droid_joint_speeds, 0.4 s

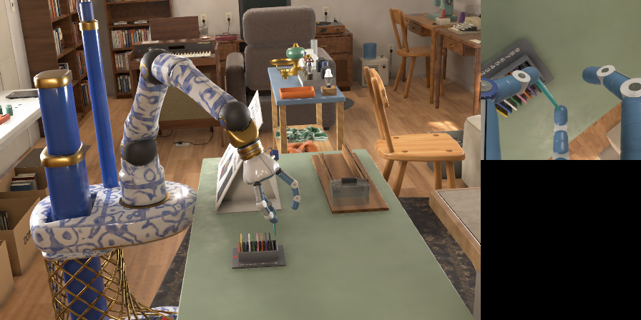R joints 63 29 8 83 11 48 0, 418 -481 120, 36 -19 -91, 38 -86 33, 57, tips 0 -36 147, 31 18 147, -32 18 147. Torso joints 401. Base. Camera 221 -1841 721, 8 94 -32, 99 -10 -6

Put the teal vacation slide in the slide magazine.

[-0.01, 0.02, -0.01, 0.06, 0.00, -0.07, 0.02, 0.62, 0.000, 0.000, 0.000, 0.000, 0.000, 0.000, 0.000, 0.000, 0.000, 0.000, 0.000, 0.000, 0.000]
